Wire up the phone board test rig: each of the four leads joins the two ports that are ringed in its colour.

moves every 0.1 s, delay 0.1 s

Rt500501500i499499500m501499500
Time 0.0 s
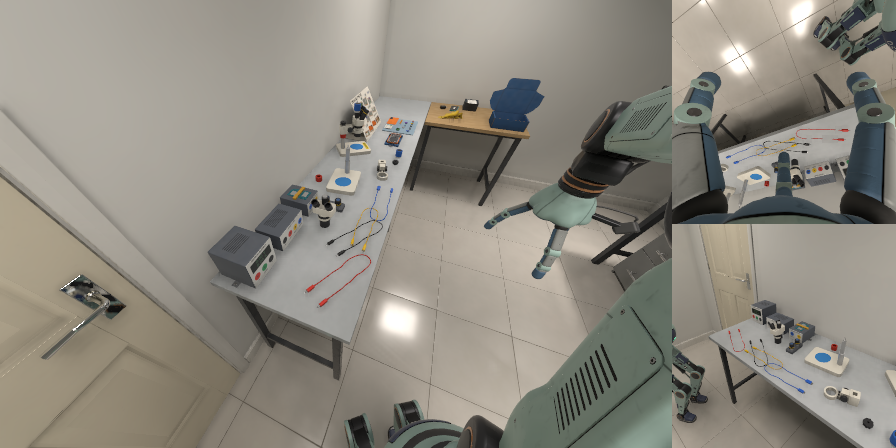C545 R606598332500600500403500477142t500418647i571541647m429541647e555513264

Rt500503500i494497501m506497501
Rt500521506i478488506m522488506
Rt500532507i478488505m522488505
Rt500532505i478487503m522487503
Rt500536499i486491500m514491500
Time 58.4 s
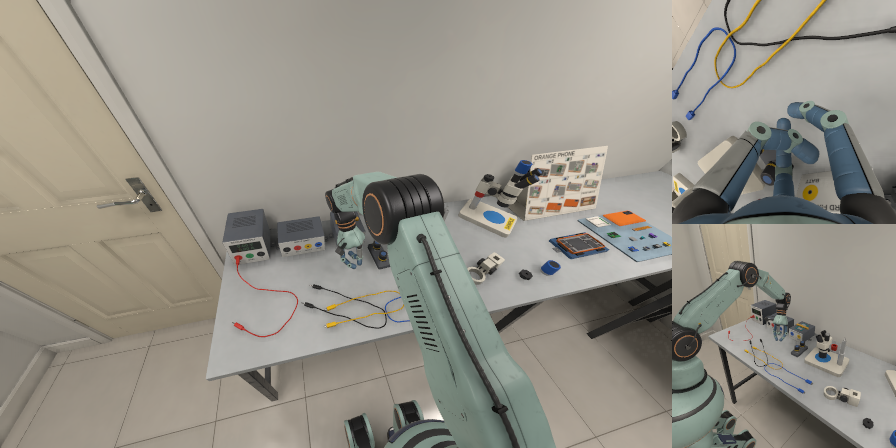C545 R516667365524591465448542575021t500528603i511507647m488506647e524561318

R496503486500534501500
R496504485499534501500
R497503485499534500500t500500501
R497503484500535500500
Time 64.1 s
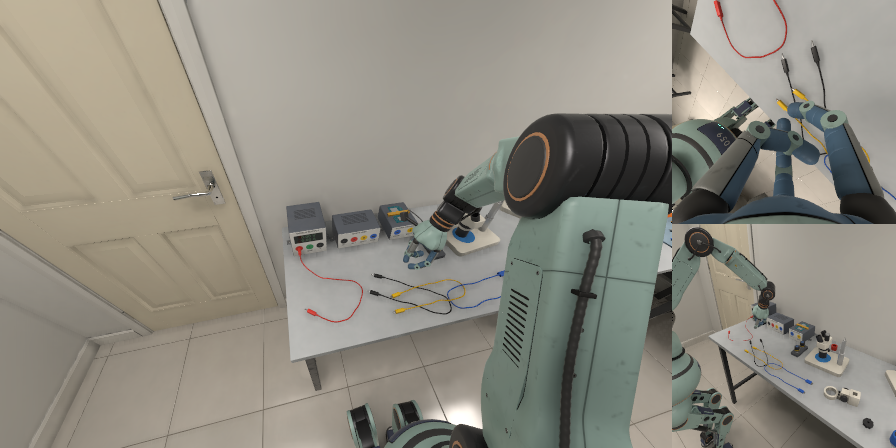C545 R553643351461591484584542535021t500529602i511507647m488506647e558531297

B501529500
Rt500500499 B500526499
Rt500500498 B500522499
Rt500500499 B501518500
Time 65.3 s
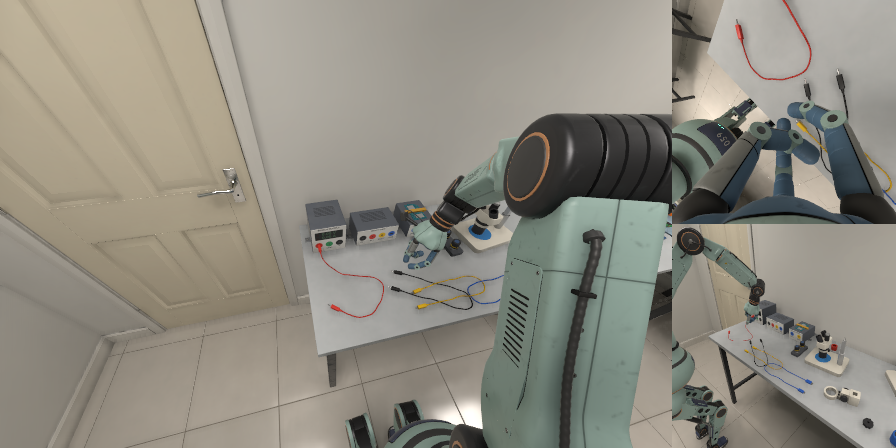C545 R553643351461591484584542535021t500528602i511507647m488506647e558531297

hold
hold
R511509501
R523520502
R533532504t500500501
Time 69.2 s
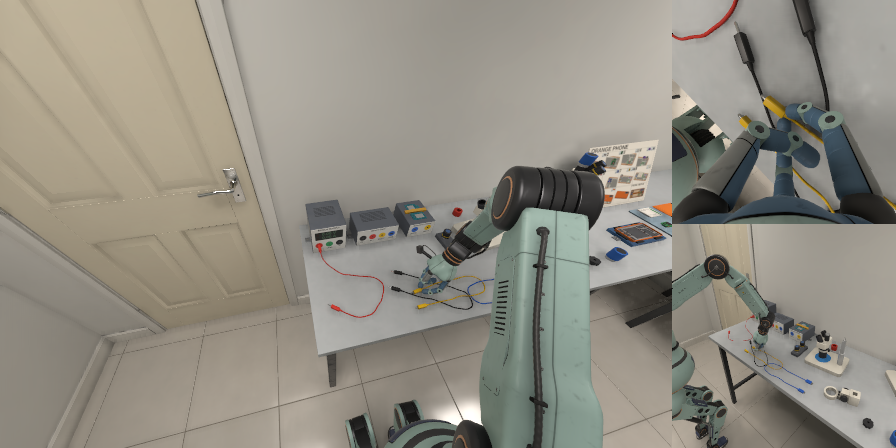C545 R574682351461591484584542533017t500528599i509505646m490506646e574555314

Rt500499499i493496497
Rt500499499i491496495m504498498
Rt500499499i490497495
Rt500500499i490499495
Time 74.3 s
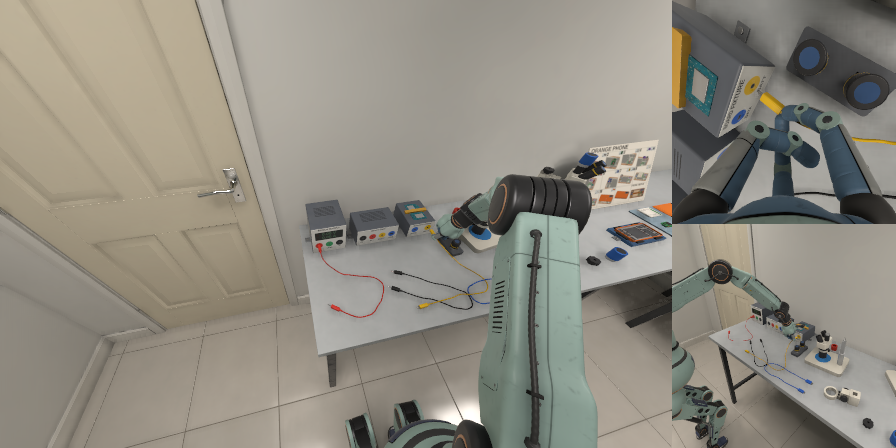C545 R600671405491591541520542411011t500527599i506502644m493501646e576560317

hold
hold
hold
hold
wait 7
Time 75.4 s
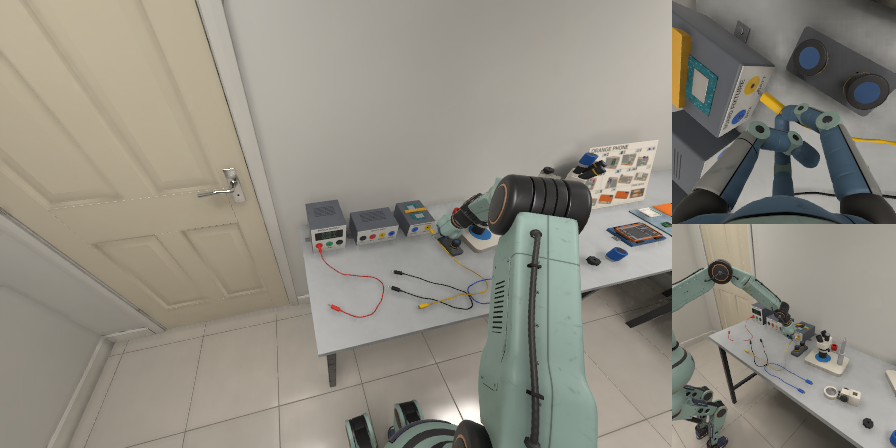C545 R600671405491591541520542411011t500527599i506502644m493501646e576560317

hold
hold
hold
hold
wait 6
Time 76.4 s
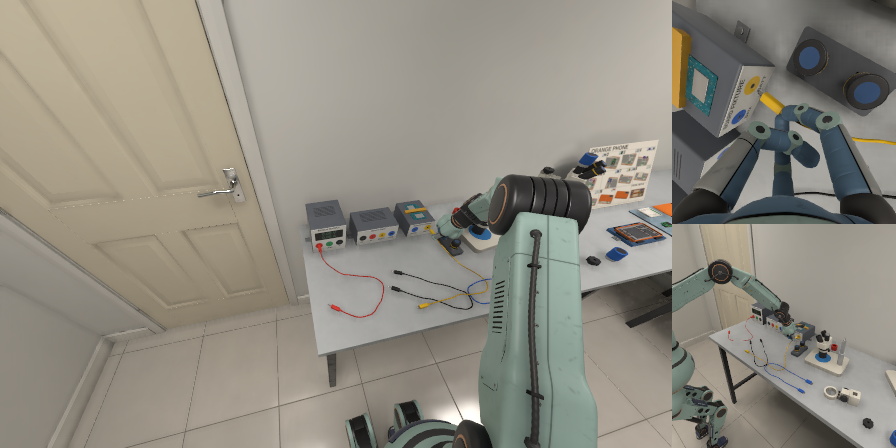C545 R600671405491591541520542411011t500527599i506502644m493501646e576560317

hold
hold
hold
hold
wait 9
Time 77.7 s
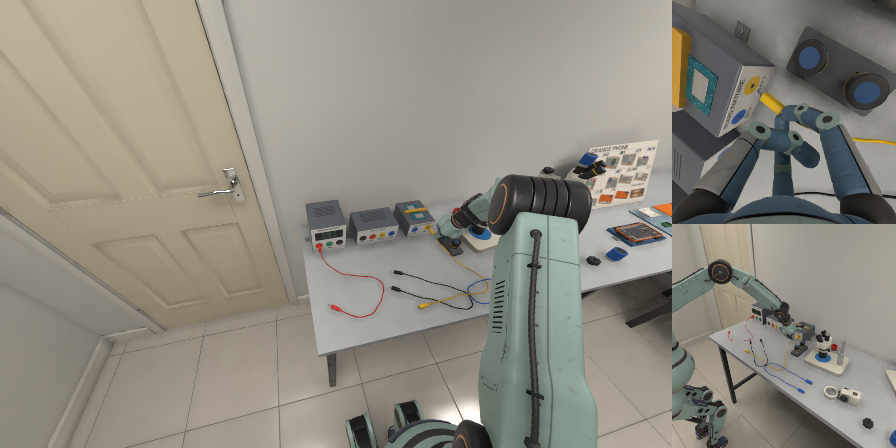C545 R600671405491591541520542411011t500527599i506502644m493501646e576560317

R499503502
R498505504
R498504505
R499501504
R499500502
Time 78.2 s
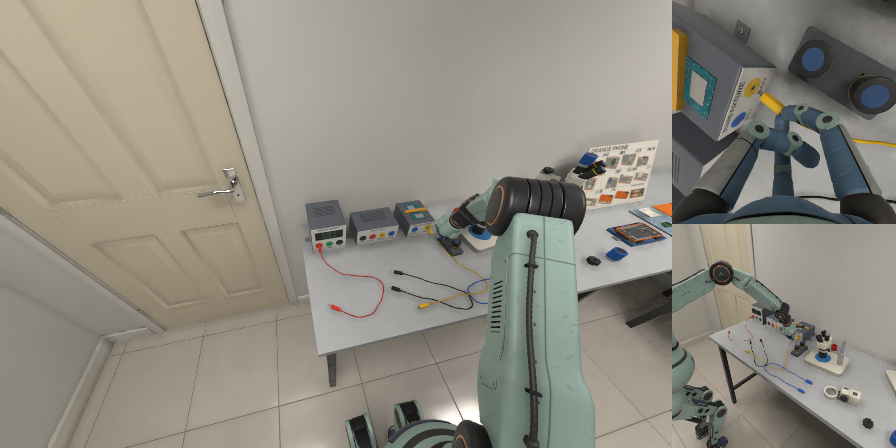C545 R599672406491591541520542411011t500527599i506502644m493501646e576562317

hold
hold
hold
hold
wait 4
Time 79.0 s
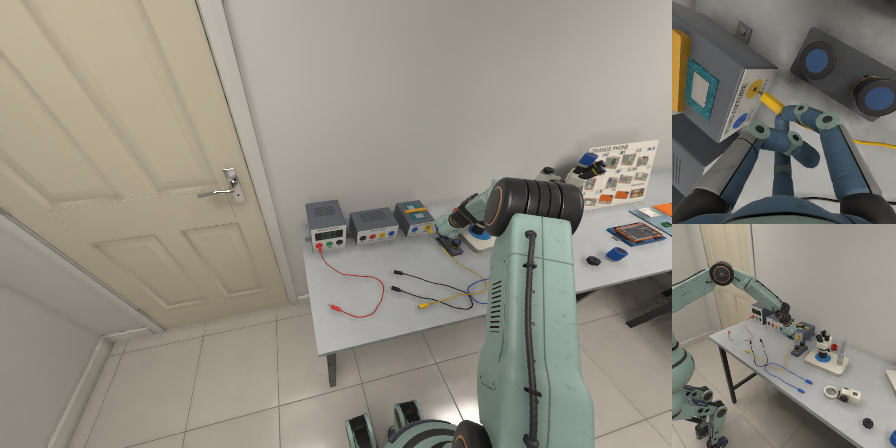C545 R599672407491591541520542411011t500527599i506502644m493501646e576562318

hold
hold
hold
hold
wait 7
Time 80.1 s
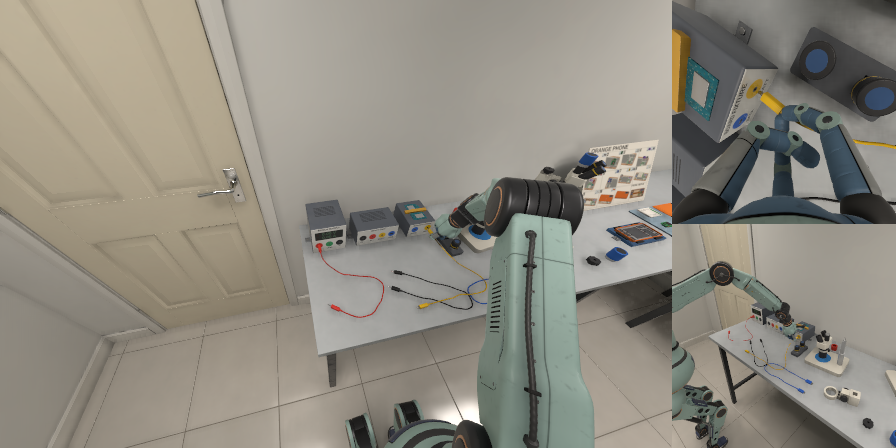C545 R599672407491591541520542411011t500527599i506503644m493501646e576562318

hold
hold
hold
hold
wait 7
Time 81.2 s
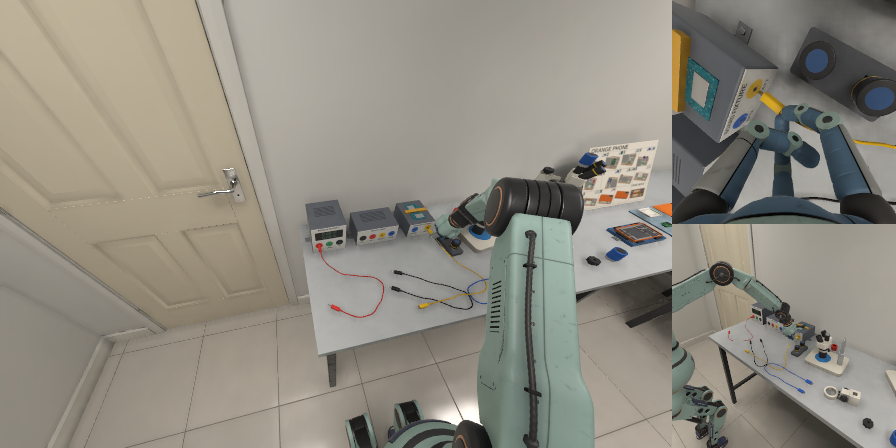C545 R599672407491591541520542411011t500527599i506503644m493501646e576562318

hold
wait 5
R500500501
R499500502
R499500503
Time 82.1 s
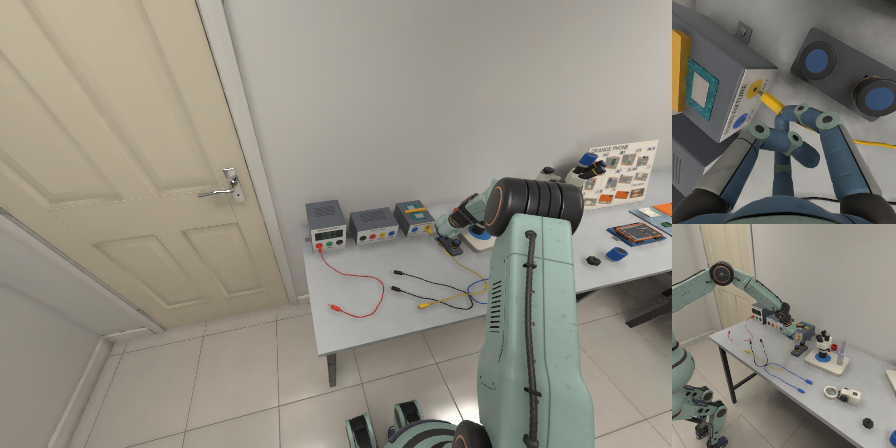C545 R599672407491591541520542411011t500527599i506503644m493501646e576562318

R499499504
R499499504
R499500504
hold
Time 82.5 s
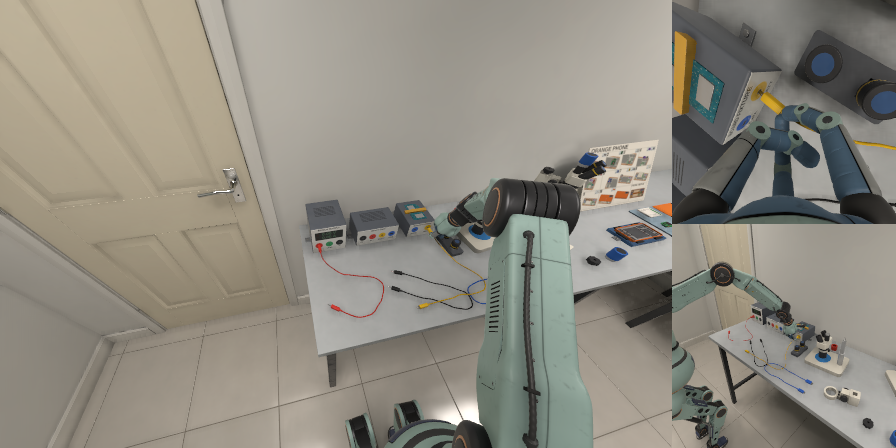C545 R599672408491591541520542411011t500527599i506503644m493501646e576563318

Rt500499498i497498499
Rt500500499i496496499
hold
Rt500500501i495494498
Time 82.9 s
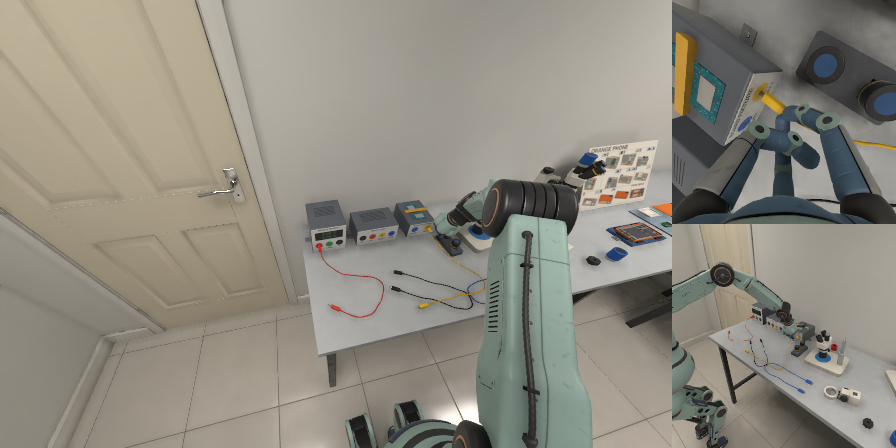C545 R598672409491591541520542411011t500527597i506504645m493502646e576563319

R500500503t500500501i494494495
R500500504t500500502
R499500505
R499500505
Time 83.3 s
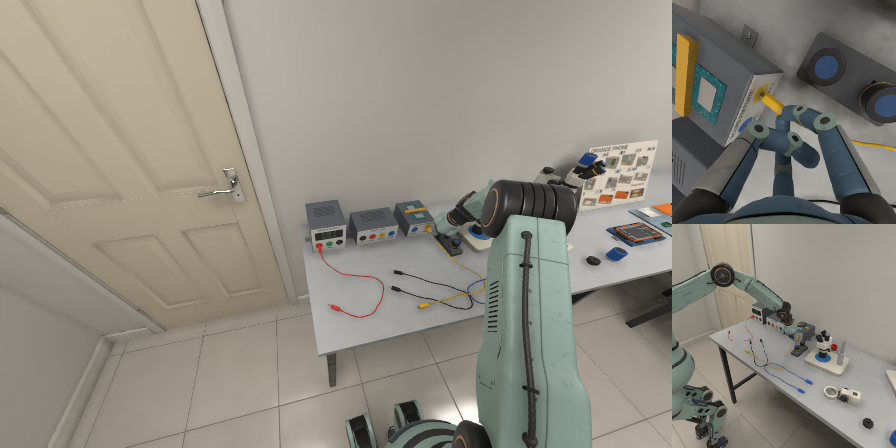C545 R598672410491591541520542411011t500527599i505503646m493502646e576564319

R499500504501500500500t500500498i497499498
Ri496498497
Ri495497496
Ri493495496
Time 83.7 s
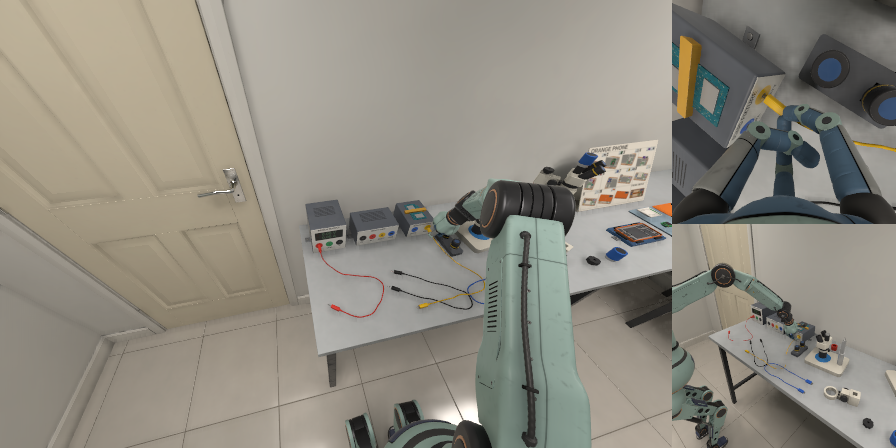C545 R598672410491591541520542411013t500527599i506504646m493505647e576564319

Rt500500502i491494494
Ri490492493
R500501503t500501502i489491492
Rt500501502
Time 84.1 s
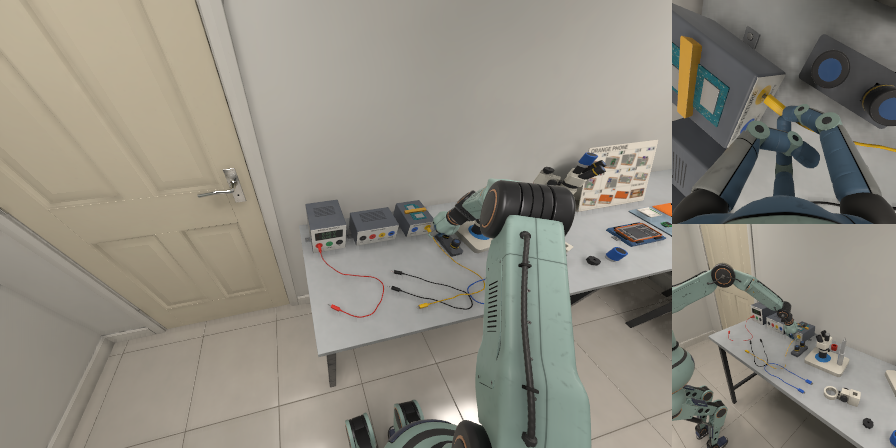C545 R598672410491591541520542412013t500527599i505504645m492505647e576564319

Rt500501502i489491492
Ri490491492
hold
Rt500499498i504506504
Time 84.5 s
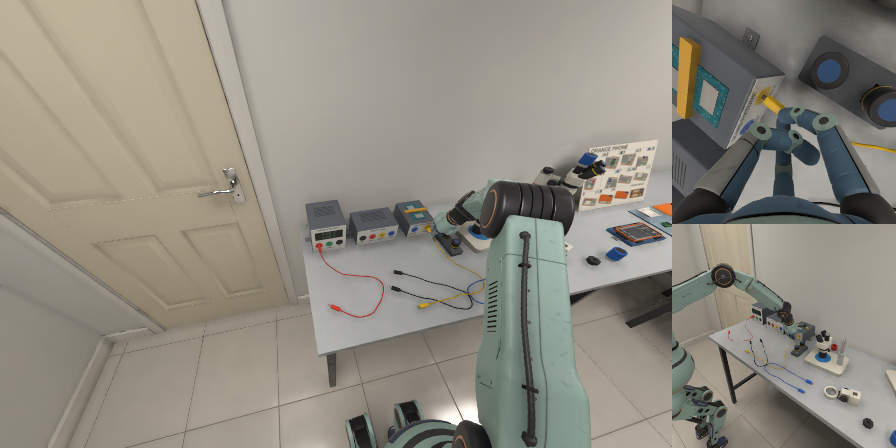C545 R598672411491591541520542412012t500528602i499497640m491506648e576565319

R501500501
Rm504495496
Rm505491495
Ri502504502m506489494
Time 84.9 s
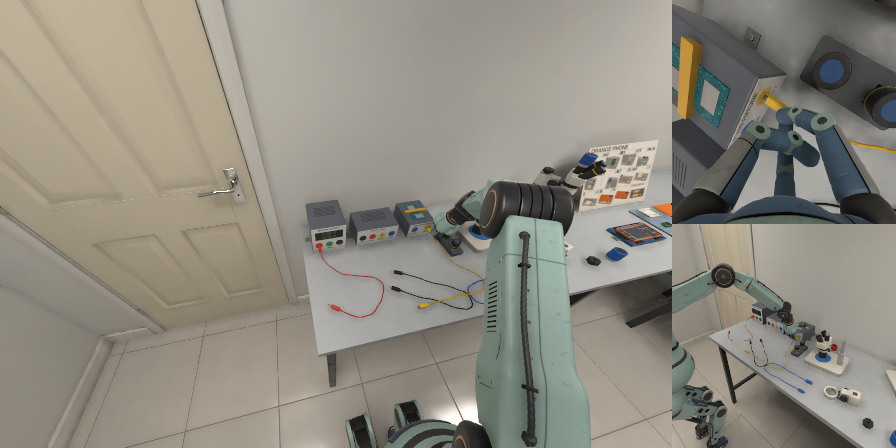C545 R598672411491591541520542412010t500527600i502498642m493507647e576565319

Rt500501501m505493496
Rt500501502m504496497
Rt500501502
Rt500500501m504497498
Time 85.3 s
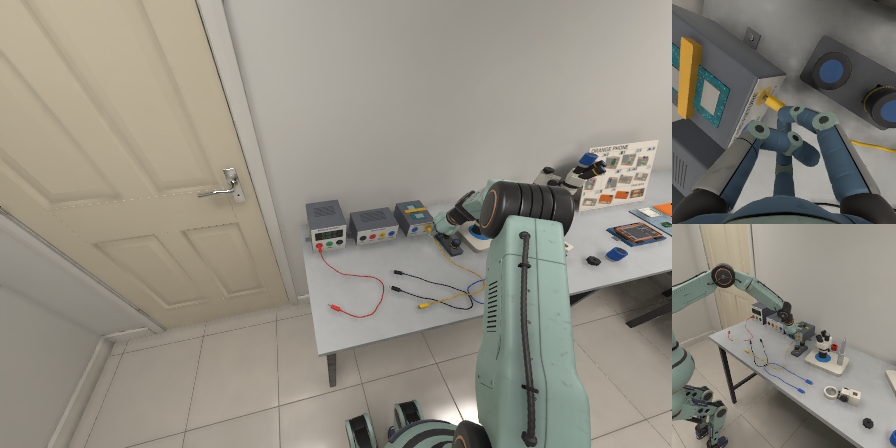C545 R598672411491591541520542412011t500528600i503499643m493505646e576565319

Rt500499498m504497498
hold
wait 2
Ri508507503m494502500
Rt500500501
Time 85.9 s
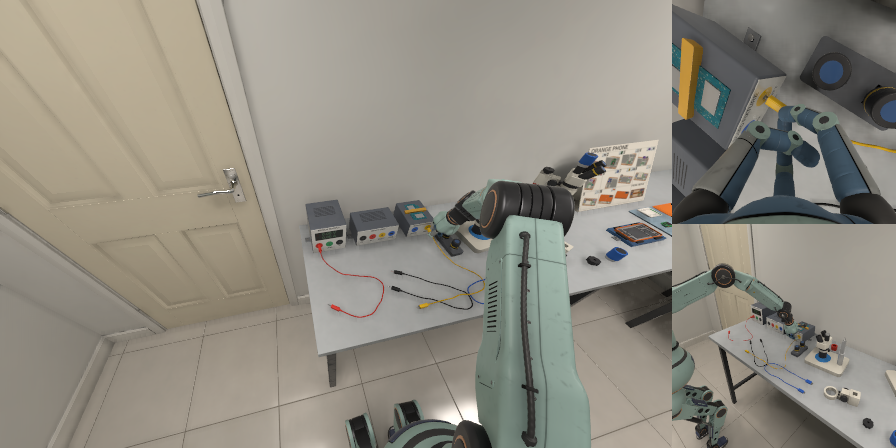C545 R598672411491591541520542412011t500527599i504499643m492505647e576565319

Ri508508503m495502500
Rt500501502i509507503
Rt500501502i505504501
Ri502501500
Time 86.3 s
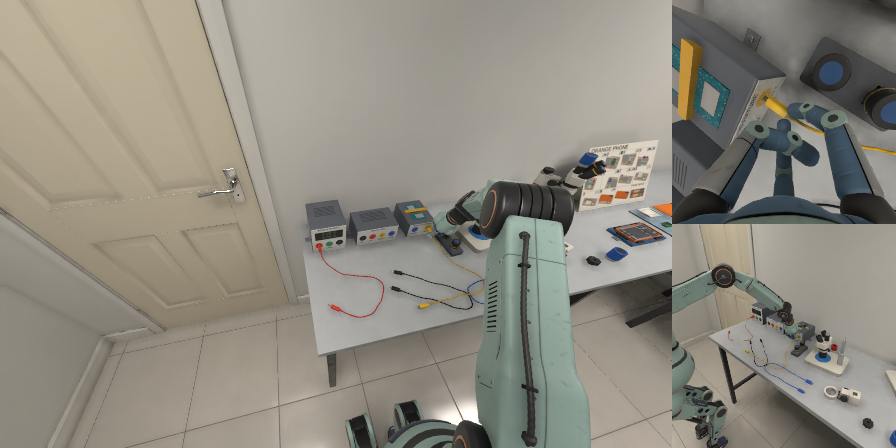C545 R598673411491591541520542412021t500527600i511507646m487507646e576565319

Rt500499498i499499500
Rt500499497
Ri499499500
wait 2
Rt500500501
hold
R500496500t500501502
R500492499t500501502
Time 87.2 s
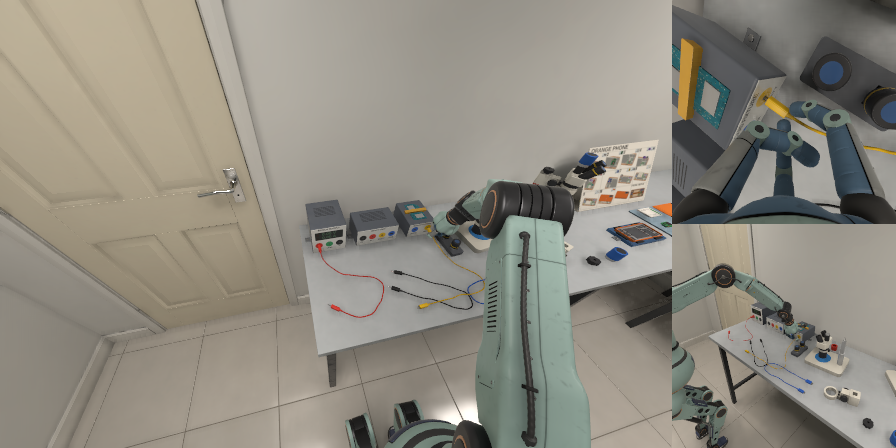C545 R598672411491591541520542412023t500527600i514508647m487507647e576565319

R500491496502500501500t500501502
R501493492504500501500
R501496490505500501500
R501497490505500501500
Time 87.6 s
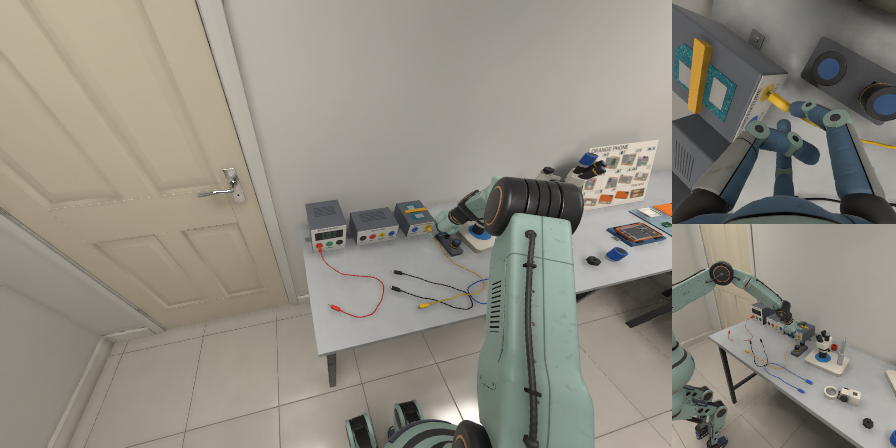C545 R599669409490589544519545413024t500529602i514508647m487507647e576561317

R501499494
R501499498501500500500
hold
hold
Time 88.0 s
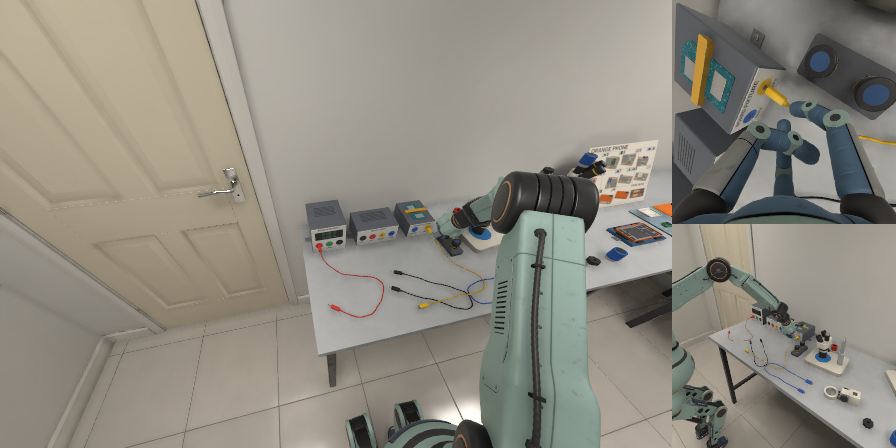C545 R599668407489587548519549415024t500529602i514508647m487507647e576558315

R499504503503500501500
R499507505505501501500
R499509506506501501500
R498508506506501501500
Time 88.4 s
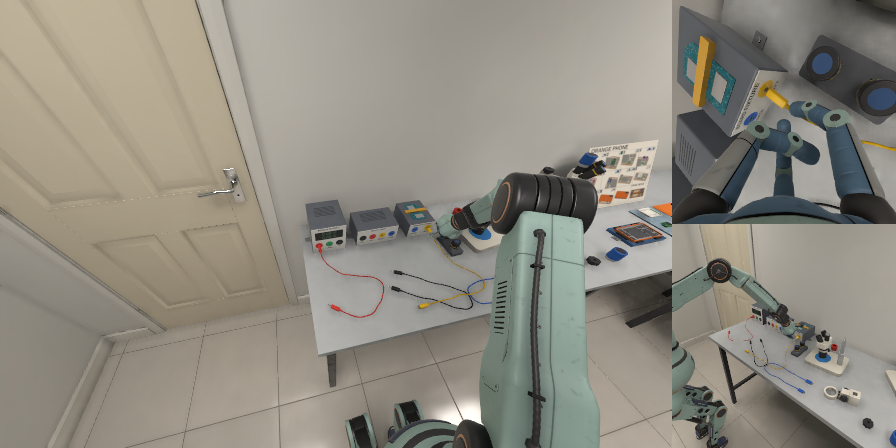C545 R599670408489585552518553417024t500529602i514508647m487507647e577559316

R499507503
R500507501
R500506500
R500505500
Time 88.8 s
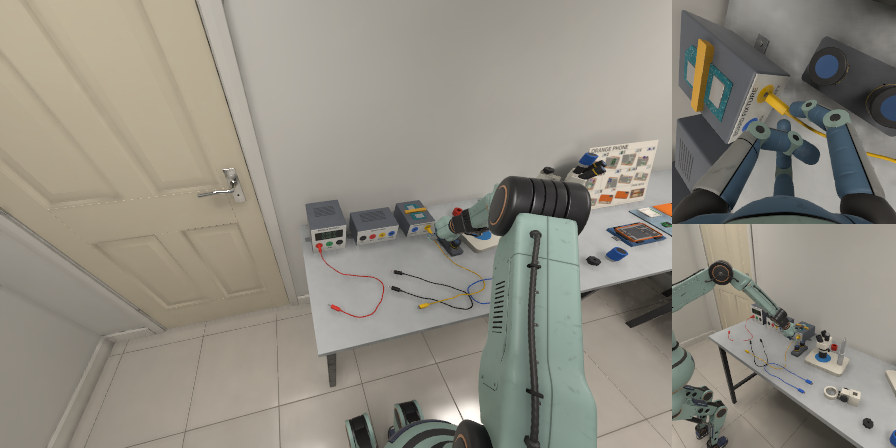C545 R598672409488582556517557420024t500529602i514508647m487507647e577561317

R500503500
hold
hold
hold
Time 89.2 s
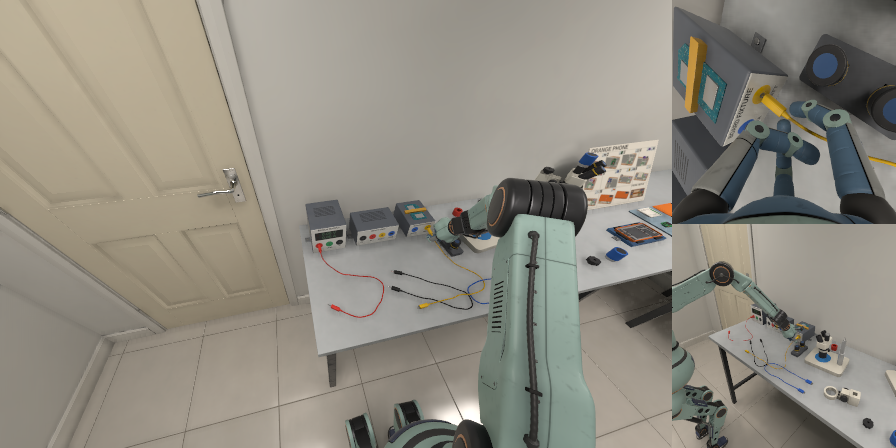C545 R598674409488582556517557420024t500529602i514508647m487507647e577562317

Ri493496500m506497500
hold
hold
Ri496497499m504498499
